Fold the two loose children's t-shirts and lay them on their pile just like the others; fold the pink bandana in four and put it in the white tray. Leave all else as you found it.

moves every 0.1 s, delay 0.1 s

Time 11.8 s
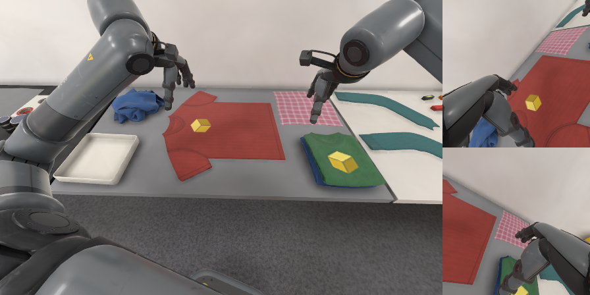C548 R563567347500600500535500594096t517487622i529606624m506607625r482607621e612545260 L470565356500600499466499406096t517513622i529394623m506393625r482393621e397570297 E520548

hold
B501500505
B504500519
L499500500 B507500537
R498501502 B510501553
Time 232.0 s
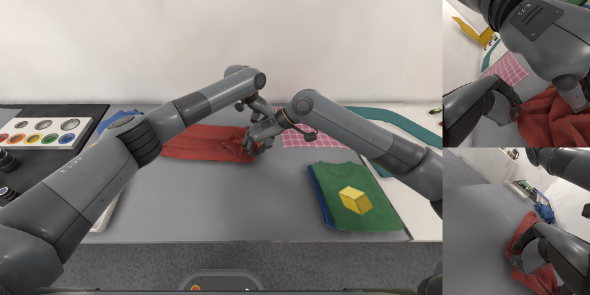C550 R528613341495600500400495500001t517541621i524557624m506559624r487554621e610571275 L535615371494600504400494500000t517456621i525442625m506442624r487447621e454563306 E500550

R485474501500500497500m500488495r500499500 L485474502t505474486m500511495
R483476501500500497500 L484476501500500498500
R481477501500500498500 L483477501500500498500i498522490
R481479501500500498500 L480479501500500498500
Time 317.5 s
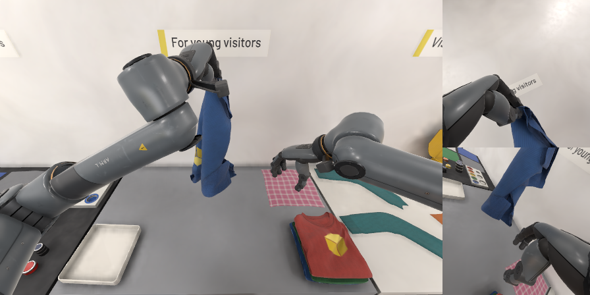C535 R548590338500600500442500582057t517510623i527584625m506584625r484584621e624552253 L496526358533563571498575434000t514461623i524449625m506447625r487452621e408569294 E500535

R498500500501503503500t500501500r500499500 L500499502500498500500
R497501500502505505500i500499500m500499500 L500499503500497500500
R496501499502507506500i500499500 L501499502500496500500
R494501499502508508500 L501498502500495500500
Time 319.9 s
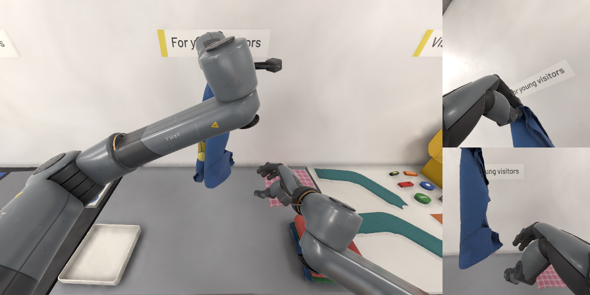C535 R529594338443568547535468588051t517513623i527581625m506580625r484581621e615595238 L497522370496563578529575441000t514461623i524449625m506447625r487452621e430558304 E500535

R491502498502510510500m500499500r500499500 L501498505500494500500
R491502498502509510500t500501500 L501497505500494500500
R491503499503510510500 L501498505500494500500
R491503499503510510500 L501498505500494500500
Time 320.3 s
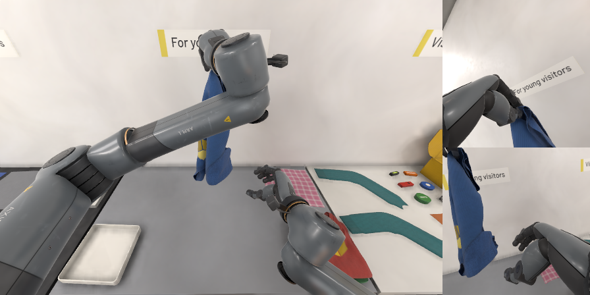C535 R525594338442557558552471580050t517513623i527580625m506580625r484580621e604608236 L498521373489563577535575444000t514461623i524449625m506447625r487452621e434555305 E500535

R491503499503510510500 L501498505500494500500e508491501
R491502499503510510500i500499500e475517495 L501498505500494500500
R491502499503510510500m500499500r500499500 L501497505500494500500
R490502499503509510500t500501500 L501497505500494500500
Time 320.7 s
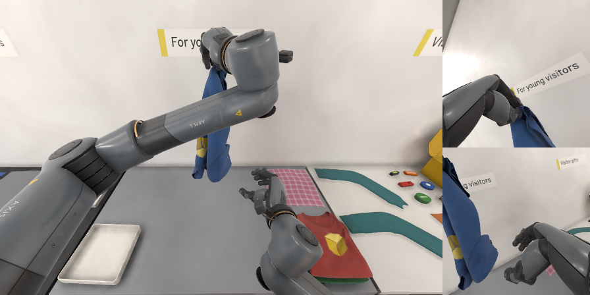C535 R521595338444545569568477570049t517514623i527579625m506580625r484580621e593617233 L498520375482563575540575447000t514461623i524449625m506447625r487452621e438552305 E500535

R490503499502509510500 L501499505500494500500
R491502499502510510500 L501499505500495500500
R491503499503510510500 L501498505500494500500
R490503499503510510500i500499500 L501498505500494500500
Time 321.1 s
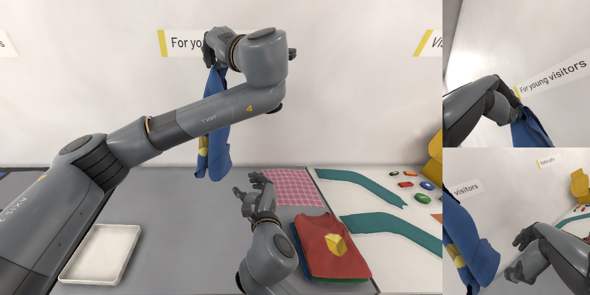C535 R518596338449534579580486558048t517515623i526579625m506579625r485579621e581623231 L498520377475563573544575451000t514461623i524449625m506447625r487452621e443549306 E500535

R490502499503510510500 L501497505500494500500
R492501499502508509500 L501498504500495500500
R493501499502506507500m500499500r500499500 L501499503500496500500
R495501499502505506500t500501500 L500499502500497500500
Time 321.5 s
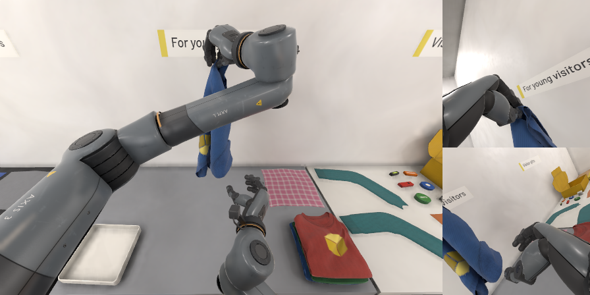C535 R514597338456524586589496546047t517515623i526578625m506579625r485579621e570626230 L498519379469563571548575454000t514461623i524449625m506447625r487452621e448547306 E500535

R496501500501504504500 L500499502500498500500
hold
hold
hold
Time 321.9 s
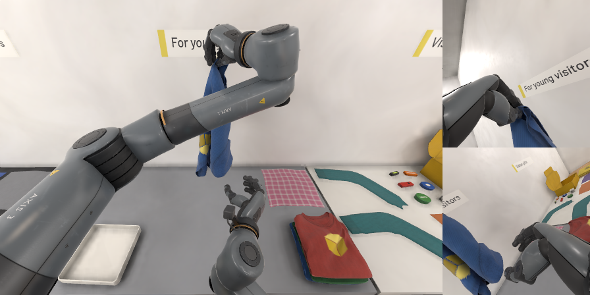C535 R513597338459521589591500542046t517515623i526578625m506578625r485578621e566627230 L498519380467563570549575456000t514461623i524449625m506447625r487452621e450546306 E500535

hold
hold
hold
hold
hold
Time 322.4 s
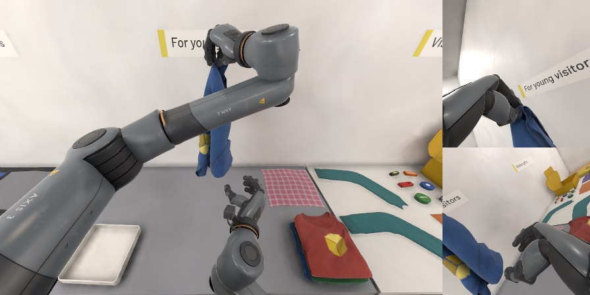C535 R513597338459521589591500542046t517515623i526578625m506578625r485578621e566627230 L498519380467563570549575456000t514461623i524449625m506447625r487452621e450546306 E500535

hold
hold
hold
hold
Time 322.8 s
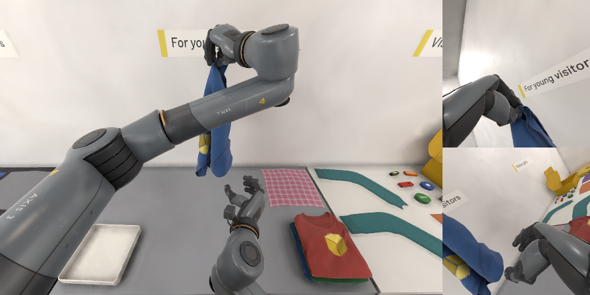C535 R513597338459521589591500542046t517515623i526578625m506578625r485578621e566627230 L498519380467563570549575456000t514461623i524449625m506447625r487452621e450546306 E500535

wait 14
R497500501500501500500t500499500i500501500m500501500r500501500
R493500502500502500500t500497500i500502500m500503500r500503500e493501508
R489500504500503500500
R486500507500504500500i500502500
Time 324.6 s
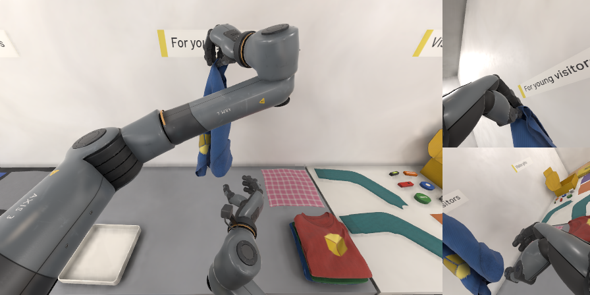C535 R511597338460521589591500541048t517515623i526579625m506579625r485579621e564627232 L498519380467563570549575456000t514461623i524449625m506447625r487452621e450546306 E500535

R484501509500506500500t500497500i500504500m500503500r500503500
R483501511500507500500t500498500i500502500r500502500
R484501513500506500500t500495500i500505500m500505500r500505500
R487500514500506500500
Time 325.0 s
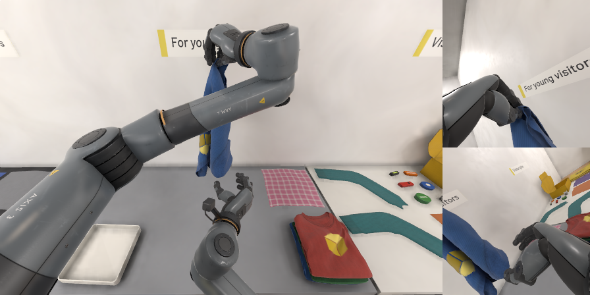C535 R505597342468521592594500533054t517511623i527582625m506582625r484583621e555627238 L498518380467563570549575456000t514461623i524449625m506447625r487452621e450546306 E500535

R491501515500505500500
R494501516e491496516
R495502518500501500500e499495521
R496502519500501500500e502493524
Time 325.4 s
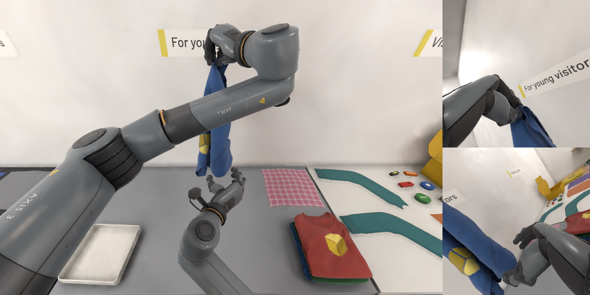C535 R501598349474521594596500526061t517508623i527586625m506586625r484586621e548625244 L498519380467563570549575456000t514461623i524449625m506447625r487452621e450546306 E500535

R497502518500501500500e500494520
R498502515500501500500e497496513
R499501511e497497508 L500499499
R499500507
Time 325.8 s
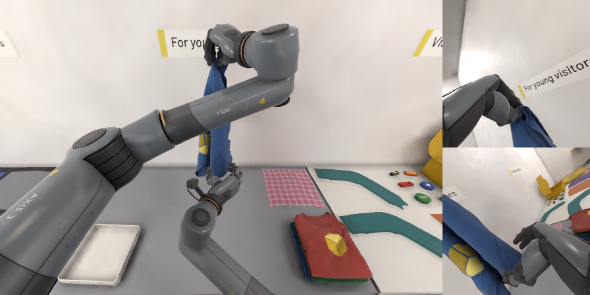C535 R500599357476521595597500524062t517508623i527586625m506586625r484586621e547623253 L498519380467563570549575456000t514461623i524449625m506447625r487452621e450546305 E500535

R500500503
hold
hold
L500500500
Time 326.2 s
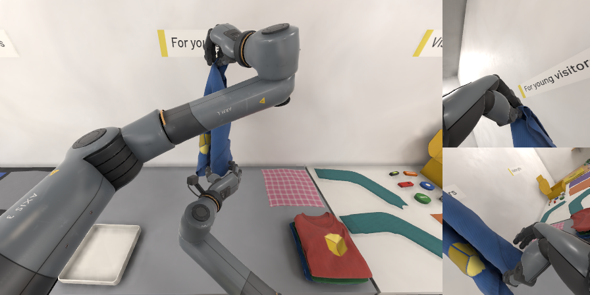C535 R500599359476521595597500524062t517508623i527586625m506586625r484586621e547623254 L498518380467563570549575456000t514461623i524449625m506447625r487452621e450546305 E500535

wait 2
R499500502t500502500r500497500
R499500504t500508500i500497500m500498499r501494500
R499499504t500503500i500498500m500498500r500498500
R499500503t500505500i500495500m500495500r500495500
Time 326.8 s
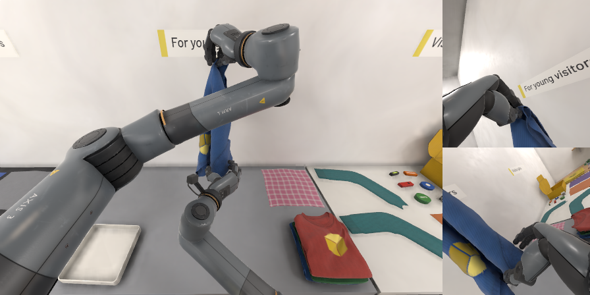C535 R499599360476521595597500524057t517512624i527584625m506585624r484582621e547622255 L498519380467563570549575456000t514461623i524449625m506447625r487452621e450546306 E500535

R499500503t500503500i500495500m500495500r500496500
R499500502500501500500t500504500m500495500r500495500
R499499502t500504500i500495500m500495500r500495500e501498505
Ri500495500m500495500e504498507
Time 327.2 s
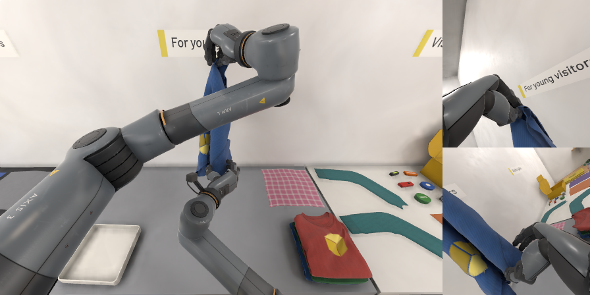C535 R499599362477521595597500524048t517515624i527579625m506579625r485578621e546622256 L498519380467563570549575456000t514461623i524449625m506447625r487452621e450546306 E500535

R500500501t500508499i500495499m500497499r500496500
Rt501522495i499487497m500494498r500496500
Rt503532491i499482496m500491498r500495500
Rt503528491i499484496m500490498r500495500
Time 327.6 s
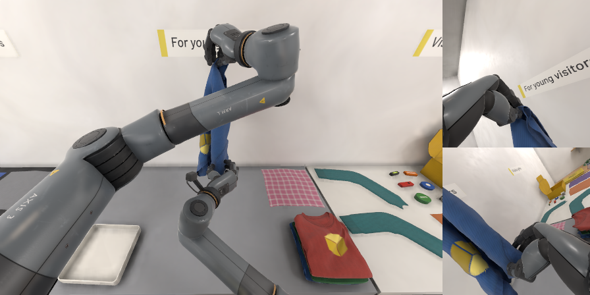C535 R499599362477521595597500523025t517530621i526569623m506573623r485573621e547621258 L498519380467563570549575456000t514461623i524449625m506447625r487452621e450546305 E500535

Rt501514496i499491498m500492499r501494500
R500500500t500500501i500497500m500495500r501493500
R500500501t499495503i500498501m500498501r501494500
Rt499494503m500499501r500495500
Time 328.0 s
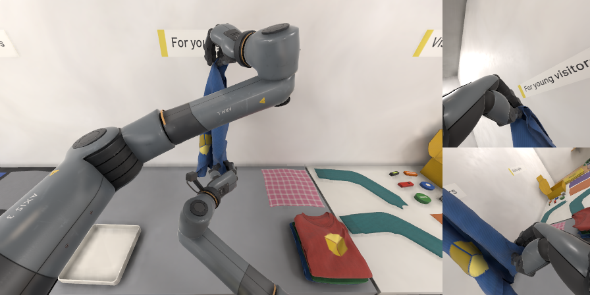C535 R499599362477521595597500524002t519544618i525561622m506564622r486565621e547621258 L498518380467563570549575456000t514461623i524449625m506447625r487452621e450546305 E500535

Rt499494503i500499501r500496500
Rt500498501i500499500m500498500r500496500
R500500500t500505499i500496499m500497500
R500500501t501509497i500494498m500496499r500498500
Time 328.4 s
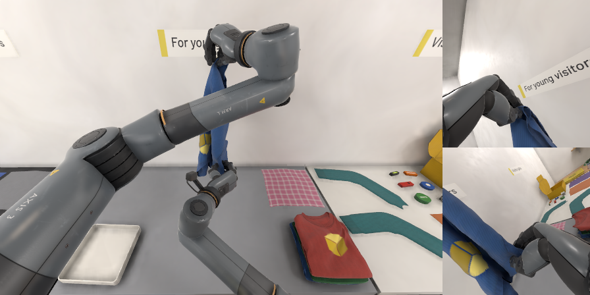C535 R499599362477521595597500524006t518539621i525560623m506563623r486560621e547621258 L498518380467563570549575456000t514461623i524449625m506447625r487452621e450546306 E500535

Rt502519492i499489496m500493498r500498500
Rt503521490i499487495m500493498
Ri499486495m500494498r500498500
Rt504521489i499485494m500494498r500498500
